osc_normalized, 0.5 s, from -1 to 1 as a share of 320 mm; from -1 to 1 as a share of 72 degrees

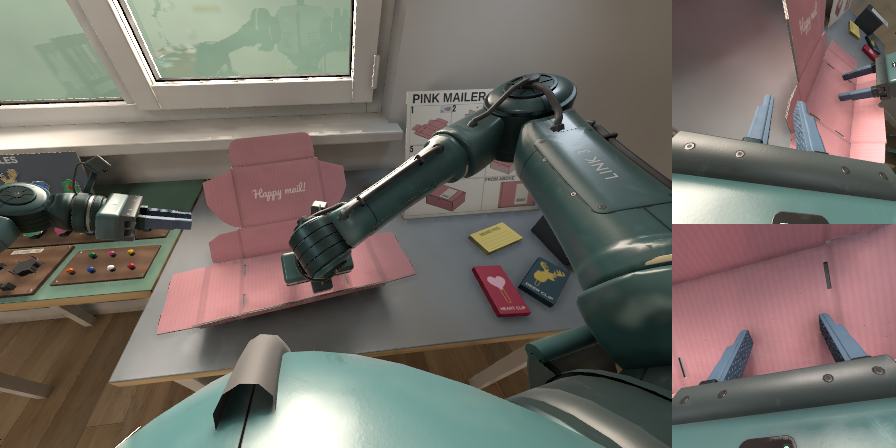R 381 -51 18, 43 0 -90, 0 -100 0, 80. L 524 190 94, 13 -87 -47, -93 -28 25, 25. Base. Head -15 45. Camera 106 -21 430, 69 -18 -70, -26 -97 0

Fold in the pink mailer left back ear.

[0.000, 0.000, 0.000, 0.000, 0.000, 0.000, -0.46, -0.010, 0.010, -0.149, 0.219, -0.162, -0.242, 1.00, 0.000, 0.000, 0.000, 0.000, 0.000]
